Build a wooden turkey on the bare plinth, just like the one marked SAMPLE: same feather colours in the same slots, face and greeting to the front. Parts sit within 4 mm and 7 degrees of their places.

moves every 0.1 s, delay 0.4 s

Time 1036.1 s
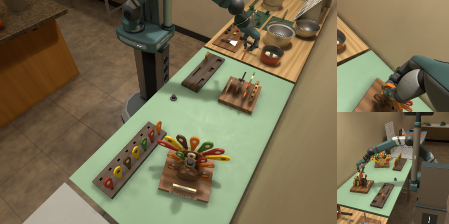C553 R611665488504600505589499454002t516537624i521554625m504554626e503588528

R500500501
hold
hold
hold
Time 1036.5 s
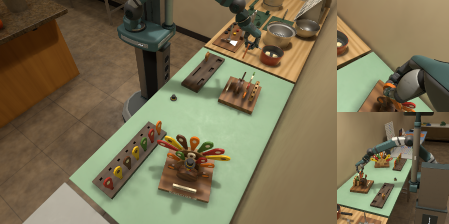C553 R611665489504600505589499454002t516537624i521554625m504554626e504588529

hold
hold
R511513499 B500500500
R522527497500499500500
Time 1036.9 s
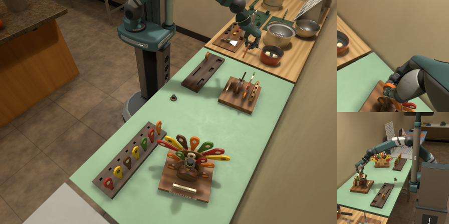C553 R612665490504600505589499454002t516537624i521554625m504554626e504588530

R530537496
R532539496500499499500
R530540495
R527540492
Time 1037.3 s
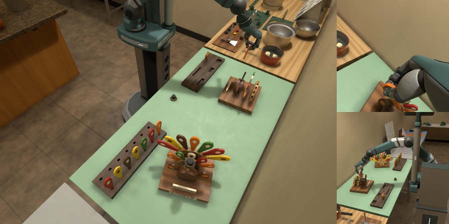C553 R616671490504600506589499455002t516537624i521554625m504554626e509593528

R519537487499500499500
R510532483498500500500
R500523481498500500500
R494516483
